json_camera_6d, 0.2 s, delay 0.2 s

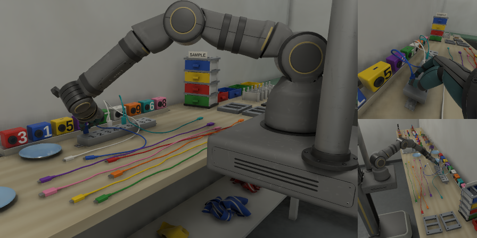R -281 25 958, -48 62 62, 61 -28 74, 3, tips 15 29 104, 14 51 106, 5 38 54. Base. Camera 326, 0 -96 -26
{"arm": {"position": [-0.281, 0.025, 0.958], "rotation": [-0.633, -0.734, 0.246, 0.609, -0.276, 0.744], "gripper": 0.003, "thumb": [0.015, 0.029, 0.104], "index": [0.014, 0.051, 0.106], "middle": [0.005, 0.038, 0.054]}, "base": [0.000, 0.000, 0.000]}

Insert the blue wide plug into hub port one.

{"arm": {"position": [-0.280, 0.031, 0.958], "rotation": [-0.641, -0.728, 0.243, 0.606, -0.286, 0.743], "gripper": 0.000, "thumb": [0.014, 0.052, 0.094], "index": [0.017, 0.028, 0.095], "middle": [0.005, 0.038, 0.053]}, "base": [0.000, 0.000, 0.000]}
